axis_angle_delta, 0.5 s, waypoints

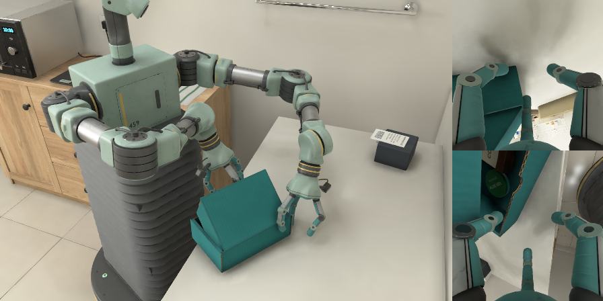R 395 93 76, 37 19 -91, -92 22 -33, 85, tips 0 -52 147, 43 25 147, -43 25 147. L 609 126 43, 16 -45 -88, 94 34 -1, 70, tips 0 43 146, 37 -21 146, -37 -23 147. Base. Camera 1089 -543 848, -62 55 -56, 68 74 -3

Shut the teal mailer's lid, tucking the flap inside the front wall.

right position: -0.2 -0.3 -1.2; rotation: -0.06 0.00 1.00 1.7; gripper: 8.6; thumb: 0.0 0.0 -0.1; index: 0.0 0.0 0.0; middle: -0.1 0.0 0.0
left position: -0.2 -0.1 -0.1; rotation: 0.33 -0.23 -0.92 0.6; gripper: 7.0; thumb: 0.0 0.0 0.0; index: 0.0 0.0 0.0; middle: 0.2 -0.3 0.0
base: 0.0 0.0 0.0
